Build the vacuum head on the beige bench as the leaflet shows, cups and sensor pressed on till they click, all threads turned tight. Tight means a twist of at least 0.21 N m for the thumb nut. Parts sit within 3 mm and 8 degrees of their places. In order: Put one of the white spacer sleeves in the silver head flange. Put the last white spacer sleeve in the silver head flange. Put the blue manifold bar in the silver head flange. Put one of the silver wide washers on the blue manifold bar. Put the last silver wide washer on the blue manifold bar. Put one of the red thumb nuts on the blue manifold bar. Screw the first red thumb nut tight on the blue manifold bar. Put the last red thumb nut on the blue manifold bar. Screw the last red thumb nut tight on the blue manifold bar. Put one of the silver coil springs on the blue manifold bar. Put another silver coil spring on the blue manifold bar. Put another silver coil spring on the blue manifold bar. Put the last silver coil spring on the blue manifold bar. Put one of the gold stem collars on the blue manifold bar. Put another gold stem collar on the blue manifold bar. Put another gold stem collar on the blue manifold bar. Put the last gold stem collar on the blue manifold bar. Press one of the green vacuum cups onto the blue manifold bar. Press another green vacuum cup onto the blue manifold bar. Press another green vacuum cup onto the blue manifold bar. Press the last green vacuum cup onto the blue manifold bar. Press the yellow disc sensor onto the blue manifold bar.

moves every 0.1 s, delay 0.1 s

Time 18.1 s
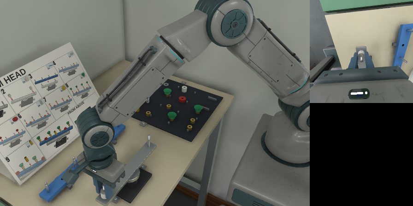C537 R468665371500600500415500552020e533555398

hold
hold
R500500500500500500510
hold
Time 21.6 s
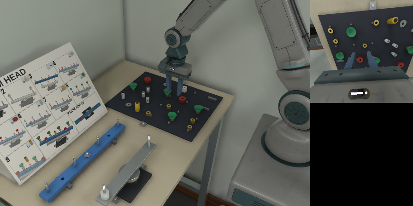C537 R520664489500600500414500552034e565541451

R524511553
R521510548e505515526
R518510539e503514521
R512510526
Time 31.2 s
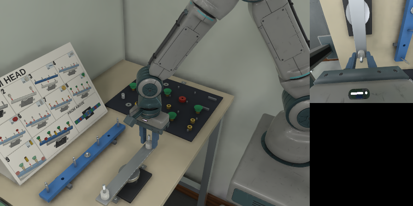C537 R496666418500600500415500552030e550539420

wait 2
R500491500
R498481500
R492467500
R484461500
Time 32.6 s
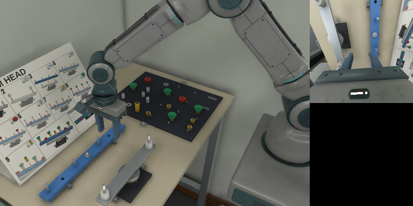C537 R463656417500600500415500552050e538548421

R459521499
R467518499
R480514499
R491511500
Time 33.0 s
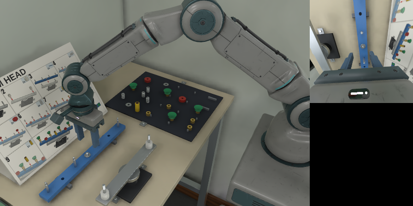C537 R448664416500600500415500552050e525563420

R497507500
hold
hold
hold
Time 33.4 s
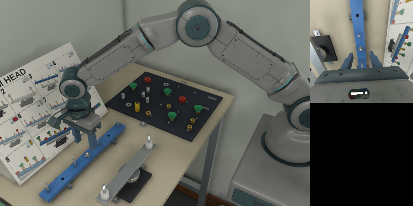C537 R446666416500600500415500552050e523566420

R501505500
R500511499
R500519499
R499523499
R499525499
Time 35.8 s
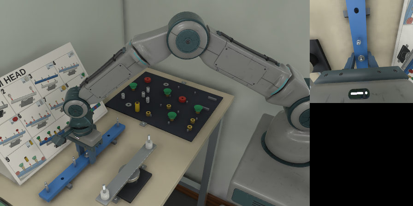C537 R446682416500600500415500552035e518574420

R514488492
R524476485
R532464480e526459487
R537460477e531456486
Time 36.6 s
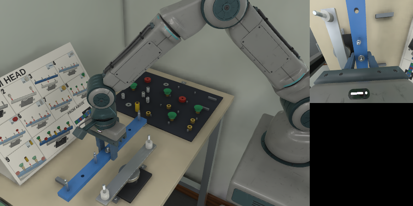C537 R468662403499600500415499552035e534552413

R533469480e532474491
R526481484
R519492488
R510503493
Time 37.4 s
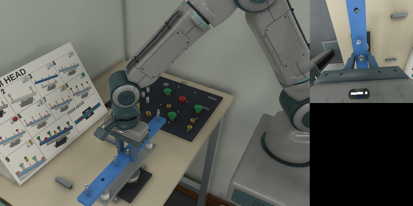C537 R481655394500600500415500552035e547541409

hold
R500499500
R500500500
R500502500
R501503500
R501504500
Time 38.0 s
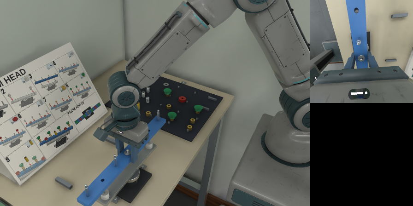C537 R481656394500600500415500552035e547541409

R500503500
R500503500
R500504500
R500504500
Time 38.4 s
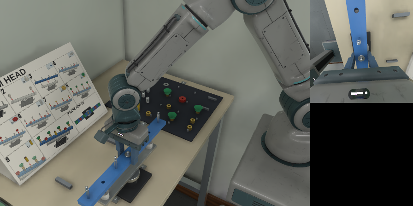C537 R481658394500600500415500552035e546542409

R501504501
R501504501
R500503500
R499501499
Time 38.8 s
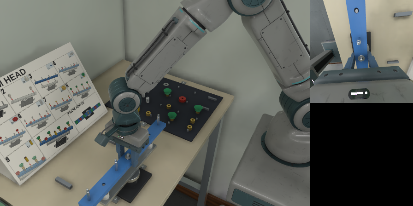C537 R482660394500600500415500552035e545543409

R500500499
R502500499
R501500500
R500501501
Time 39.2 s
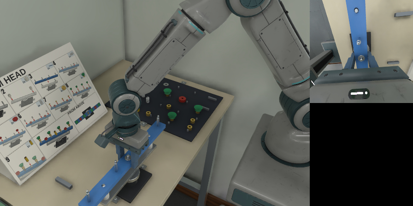C537 R482661394500600500415500552035e544543409

R499502500
R500503499
R500504499
R500506500
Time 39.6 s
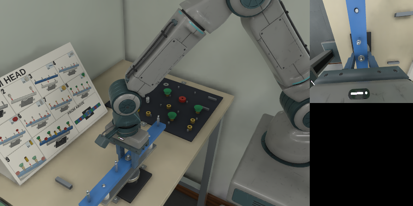C537 R482661394500600500415500552035e544543409

R500508500
R500510500
R500499500
hold
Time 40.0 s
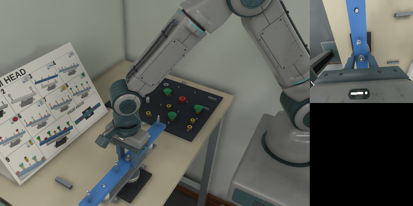C537 R482661394499600500415499552035e544543409

hold
hold
hold
hold
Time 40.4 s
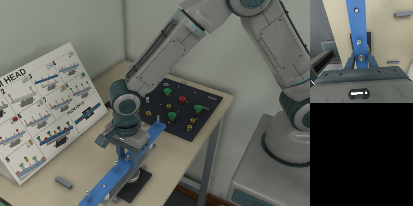C537 R482661394500600500415500552035e544543409

R500498500
R500497500
R499497500
R499497499
hold
R501499500
R501500500
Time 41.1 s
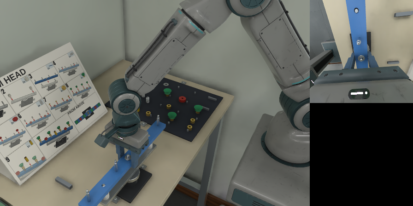C537 R481661394500600500415500552035e544543409

R499500501
R499500500
R500501499
hold
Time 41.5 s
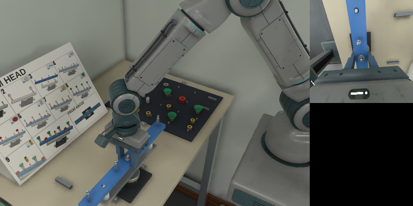C537 R481661394500600500415500552035e544543409

R501503500
R501504501
R501506500
R501508499
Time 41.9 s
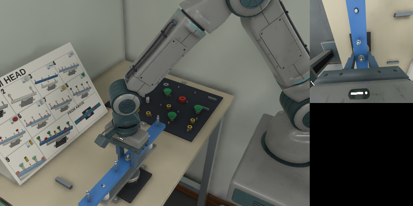C537 R481661394500600500415499552035e544543409

R501509499
R500499500
hold
hold
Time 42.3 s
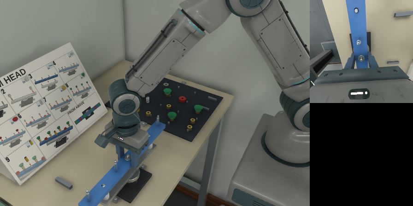C537 R481661394500600500415500552035e544543409

hold
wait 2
R501498499
hold
R501497500
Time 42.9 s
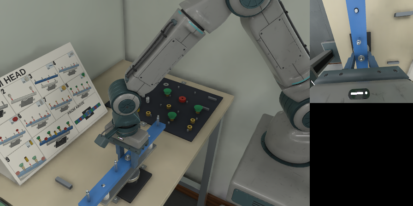C537 R481661394500600500415500552035e544543409

R501496501
R501497501
R500499499
R499501498
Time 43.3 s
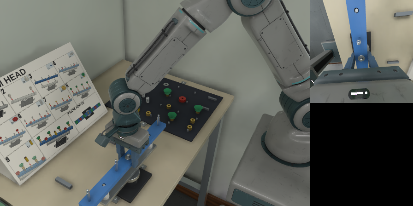C537 R482661394500600500415500552035e545543409

R500501499
R502500499
R501501501
R499501501
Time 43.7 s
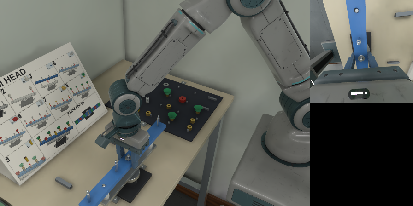C537 R482661394499600500415499552035e544543409

R500502500
R500504499
R500505499
R500507500
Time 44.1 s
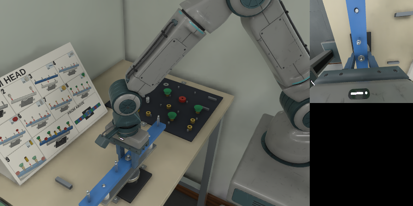C537 R482661394499600500415499552035e544543409

R500509500
R499499500
R500499500
hold
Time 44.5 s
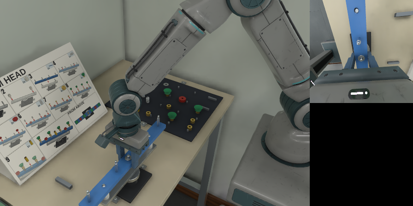C537 R482661394500600500415500552035e544543409

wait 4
R500498500
R500497499
hold
R499497498
R500498499
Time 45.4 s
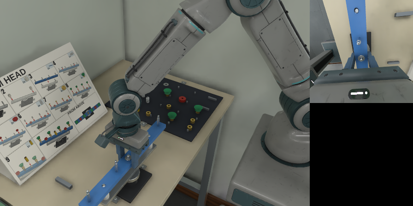C537 R482661394500600500415500552035e544543409

R502499501
R500500501
R498500501
R499500499
R501501497
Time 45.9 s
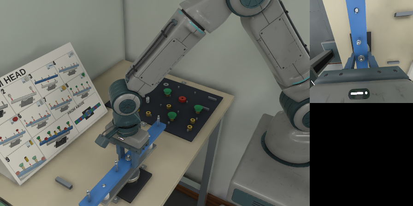C537 R482661394500600500415500552035e544543409

R502500498
R501500501
R500501501499500500500
R500503500
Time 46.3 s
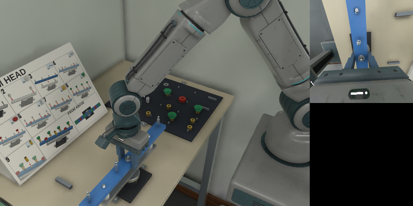C537 R482662394500600500415500552035e544544409

R500503499
R500503499
R500503499
R500503499
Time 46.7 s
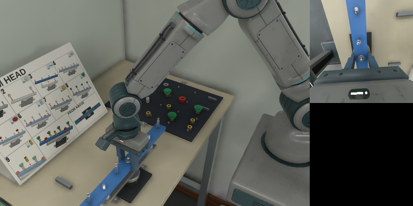C537 R482664394500600500415500552035e543544409

hold
hold
R500501500500500500510
hold
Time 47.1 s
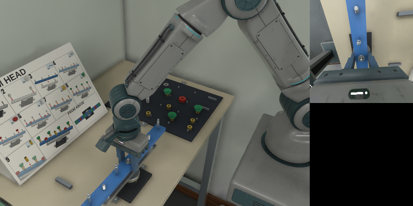C537 R482665394500600500415500552035e542545409

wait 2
R501500500
hold
R500497500
R500488501
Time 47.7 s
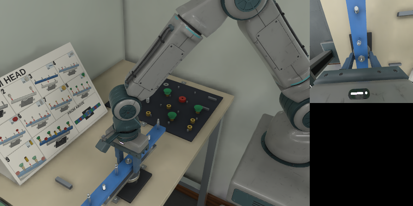C537 R482665394500600500415500552045e542545409

R500476505
R499462512500503500500
R498457523500506500500
R497461536500510500500
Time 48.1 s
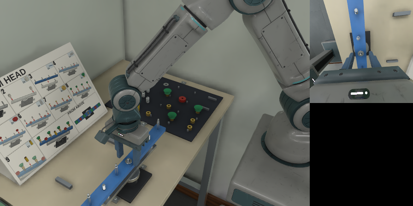C537 R482657396500600500415500553045e547541410

R497472547500512500486
R496485554500512500500
R496495557500512500500
R496503558500513500500
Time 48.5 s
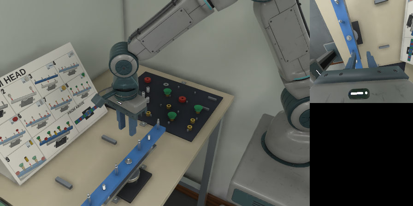C537 R480644413499600500424499565031e553537416

R496508557500513500500
R496512557500512500500
R496514556500512500500
R496516556501513500500
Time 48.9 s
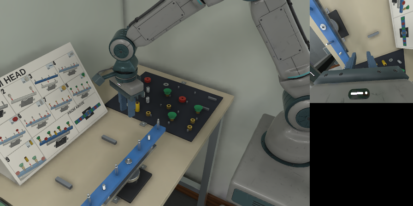C537 R478647435499600500437500577031e550540424

R496517555501513500500
R496517555500512500500
R496517555500512500500
R496517555500513500500
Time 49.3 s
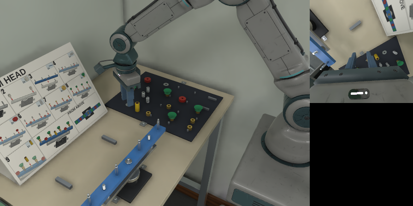C537 R476653458500600500451500587031e545546434

R496518554501513500500
R496520553501512501500
R497523548501511501500
R498527538500509500500
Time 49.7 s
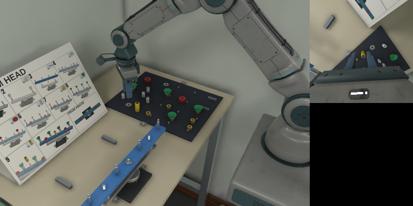C537 R474661479500600500467500594031e539555444

R498526525500507500500
R499521513
R500513505
hold
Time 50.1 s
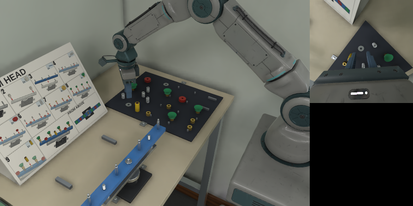C537 R473671491500600500477500597031e535564451

R500502500
hold
hold
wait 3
R500505499
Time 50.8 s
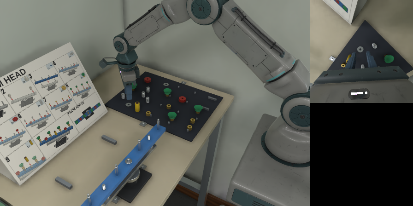C537 R473672491500600500477500597031e535565452

R500512498
R500518497e492509499
R499520498
R500518499
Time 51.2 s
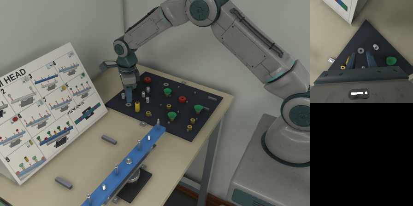C537 R473676491500600500477500597031e534567452

R500514500
R501508500
R500505500
R500502500
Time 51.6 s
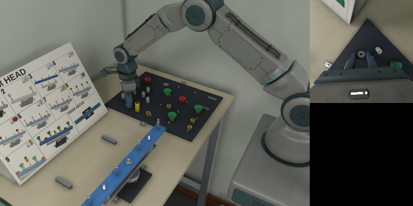C537 R473682490500600500477500597031e532570452

R500502500
hold
R500501500500500500497
hold
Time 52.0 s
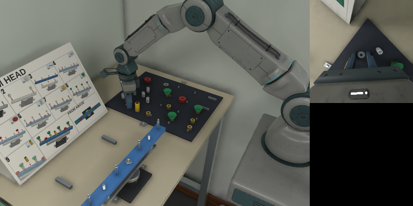C537 R473683490500600500477500597031e531571452

R500501501500500500497
hold
R500501501500500500497
hold
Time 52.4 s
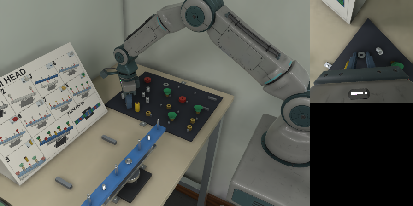C537 R473683490500600500477500597023e531571453

R500501500500500500497
hold
R500501500500500500497
hold
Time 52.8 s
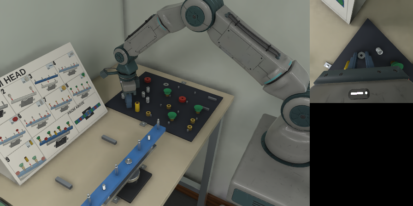C537 R473683490499600500477500597022e532571453

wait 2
R500498491
R499494480
R497487463500502500500
R497482452500504500500
R497479446500507500500
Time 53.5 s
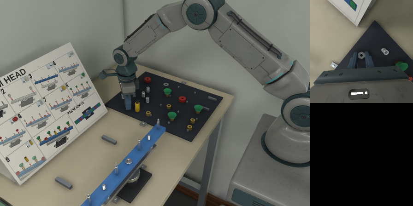C537 R473681483499600500478500597022e532567448

R497479445500510500500
R497480445500511499500
R497480445500511499500
R497480444500511499500
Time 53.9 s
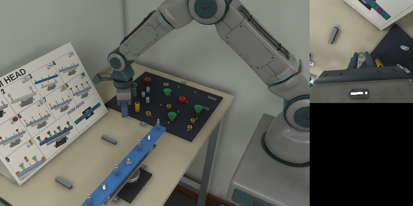C537 R472672461499600500490500599022e533557434

R497479445500512500500
R497480445500512500500
R497480445500511500500
R496480444500511500500
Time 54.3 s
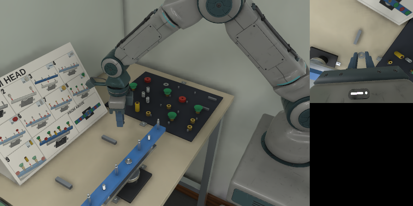C537 R471664439500600500506500600022e536551420

R496480445500511500500
R497480445500511499500
R497480445500511499500
R497480445500511500500
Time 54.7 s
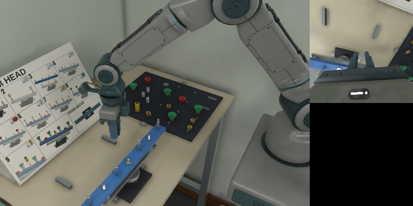C537 R470656417500600500521500598022e540547408

R497480445500511500500
R496481444500511500500e508498471
R496483444499511500500
R496490444499511500500
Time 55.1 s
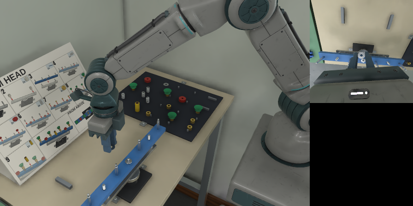C537 R469648395501600500536499593022e543545397

R497498447500511500500
R498512459500509500500
R499523473500507500500
R499524489
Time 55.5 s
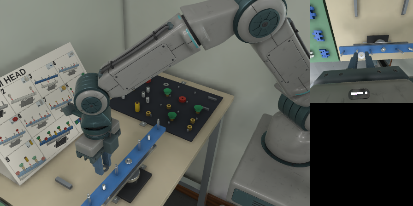C537 R468647374501600500549500587022e543548387

R500517496
R500508500
R501503500
hold
